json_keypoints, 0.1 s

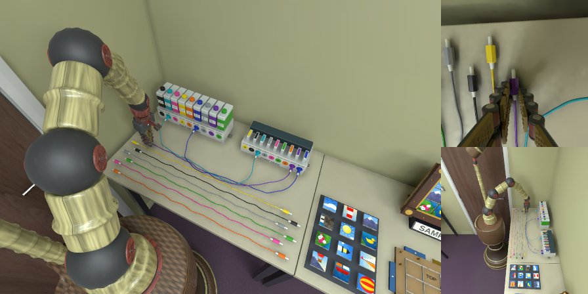R 516 350 844, 0 10 -100, 100 -1 -1, 13. Base. Camera 60 -253 1708, 54 25 -80, 44 -90 2
{"arm": {"points": [517.0, 338.7, 963.4, 499.8, 350.4, 844.0, 533.1, 350.0, 843.9]}, "base": [0.0, 0.0, 0.000]}

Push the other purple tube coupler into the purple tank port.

{"arm": {"points": [517.1, 337.8, 965.4, 506.4, 349.4, 846.0, 526.6, 349.1, 845.9]}, "base": [0.2, 0.0, 0.000]}
